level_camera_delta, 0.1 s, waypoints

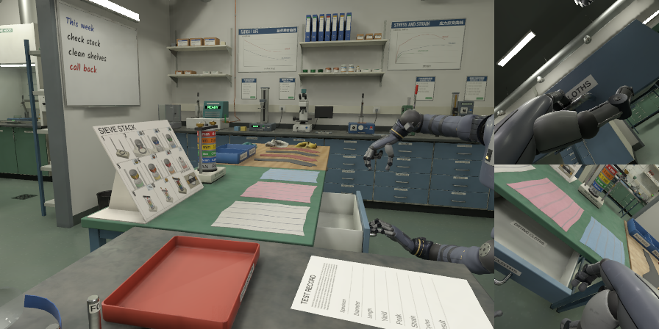R 538 248 1348, 1 100 0, -96 1 28, 50, tips 15 14 124, 23 79 126, 6 79 126, -10 40 66, -21 39 59. L 465 493 1180, -89 39 24, 38 92 -10, 40, tips 109 -33 67, 24 -89 110, 5 -86 112, -13 -87 111, -32 -101 104. Base. Camera 1150, 0 18 98, 100 -1 0

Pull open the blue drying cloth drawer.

R501499499500500500501t499499500i500501499m501501500r500500500l501500499 L513501496500500501499t500500500i499504499m500499500r501505499l500502501 B500500500
